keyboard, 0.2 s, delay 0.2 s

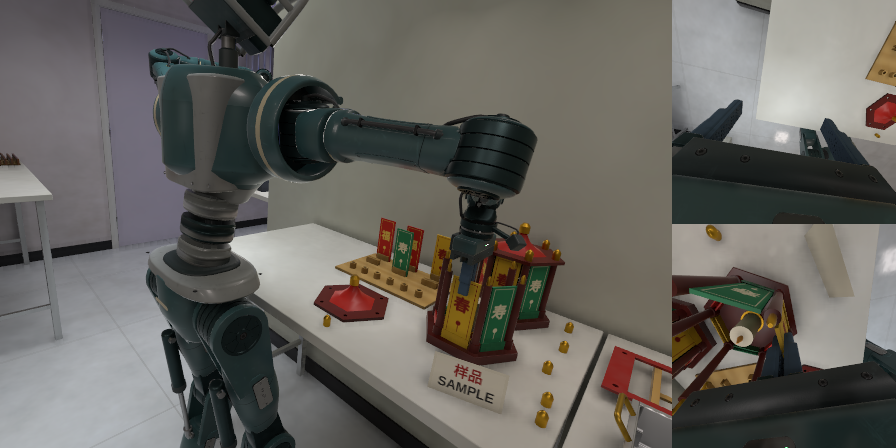R 306 312 686, 0 100 0, -69 0 -72, 3. L -261 83 1294, 1 100 0, 72 -1 -70, 110. Base. Camera 463, 2 27 96, 100 -9 0

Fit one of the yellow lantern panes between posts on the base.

R> z11
